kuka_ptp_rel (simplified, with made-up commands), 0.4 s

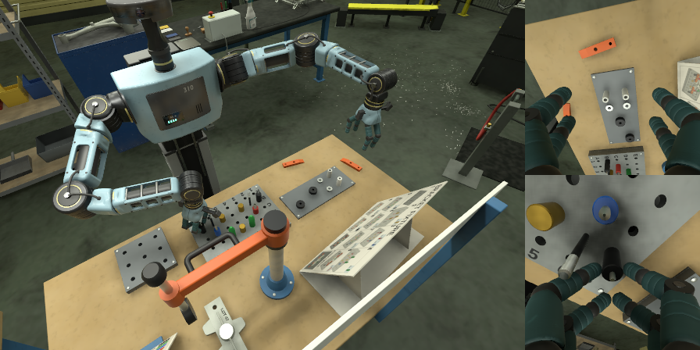R joints 63 39 -82 112 -108 98 -58, 375 -131 68, -12 -13 -98, 64 -76 2, 22, tips 19 -19 130, 19 19 131, -19 7 128, -19 -9 128. L joints 118 69 -124 67 -74 89 -15, 480 519 209, -4 -8 -100, 98 -17 -2, 86, tips 19 50 131, 19 -52 131, -19 -52 131, -19 52 131. Torso joints 762. Base. Camera 939 -170 862, -58 33 -74, 54 84 -5

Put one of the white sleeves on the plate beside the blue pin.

R: PTP_REL {A1 2.95, A2 5.92, A3 5.37, A4 3.57, A5 3.63, A6 0.50, A7 1.50}
R: GRIP(67.9)
R: SET_thumb({thumb_x 0.0, thumb_y -19.1, thumb_z 1.2})
R: SET_index({index_x 0.0, index_y 17.8, index_z 0.0})
R: SET_middle({middle_x 0.0, middle_y 25.5, middle_z 2.7})
R: SET_ring({ring_x 0.0, ring_y -24.5, ring_z 2.7})
L: PTP_REL {A1 -8.68, A2 1.13, A3 0.37, A4 6.64, A5 4.95, A6 -4.71, A7 -12.36}
L: GRIP(52.3)
L: SET_thumb({thumb_x 0.0, thumb_y -13.6, thumb_z 0.2})
L: SET_index({index_x 0.0, index_y 12.1, index_z 0.2})
L: SET_middle({middle_x 0.0, middle_y 12.1, middle_z 0.2})
L: SET_ring({ring_x 0.0, ring_y -12.1, ring_z 0.3})
